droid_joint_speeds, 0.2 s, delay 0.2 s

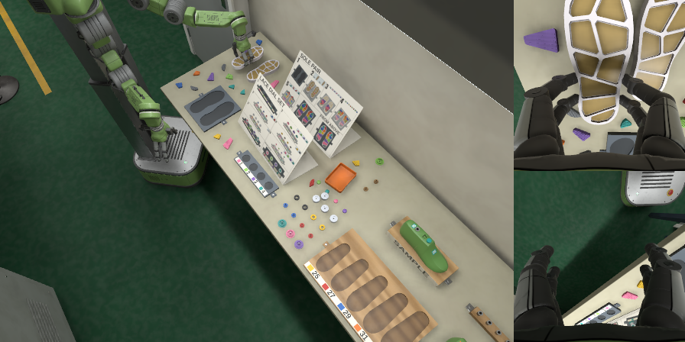R joints 45 -30 63 77 55 -142 -79, 321 -434 130, 0 0 -100, 0 100 0, 126, tips 18 -74 147, 18 74 147, -18 74 147, -18 -74 147. L joints -2 2 50 40 143 112 -80, 551 182 59, 1 1 -100, 70 -71 0, 57, tips 18 37 147, 18 -36 146, -18 -38 146, -18 37 146. Torso joints 844. Base. Camera 996 -1274 1593, -15 46 -88, 98 17 -8

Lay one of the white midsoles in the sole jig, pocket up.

[0.00, 0.00, 0.00, 0.00, 0.00, 0.00, 0.00, 0.00, 0.000, 0.000, 0.000, 0.000, 0.000, 0.000, 0.000, 0.000, 0.000, 0.000, 0.000, 0.000, -0.59, -0.05, -0.03, 0.14, -0.02, 0.08, 0.55, 0.67, 0.000, 0.000, 0.000, 0.000, 0.000, 0.000, 0.000, 0.000, 0.000, 0.000, 0.000, 0.000, 0.000, 0.000, 0.000, 0.00]
